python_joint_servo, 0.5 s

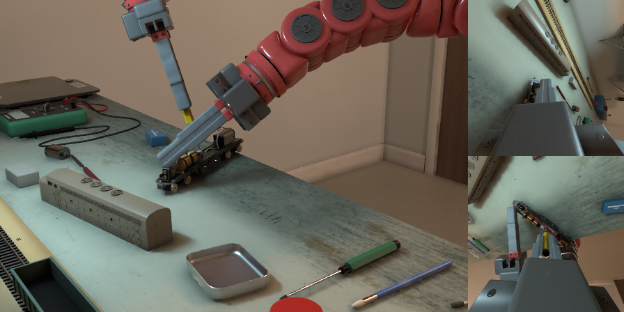R joints 61 24 -28 1 1 -32 27, 589 -251 951, -15 28 -95, -54 -83 -16, 10. L joints -28 9 -10 15 -48 -13 110, 653 -186 899, 79 -22 -57, 44 -45 78, 0. Torso joints 830. Camera 991 447 1140, -54 -78 -32, -82 58 -3
right.servo_j([1.070, 0.422, -0.491, 0.018, 0.015, -0.550, 0.465])
right.gripper.move(0.010)
left.servo_j([-0.497, 0.156, -0.167, 0.257, -0.834, -0.220, 1.923])
left.gripper.move(0.000)
torso.move(0.830)

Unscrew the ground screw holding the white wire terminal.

right.servo_j([1.056, 0.421, -0.480, 0.019, 0.020, -0.552, 0.393])
right.gripper.move(0.001)
left.servo_j([-0.496, 0.156, -0.167, 0.255, -0.832, -0.221, 1.922])
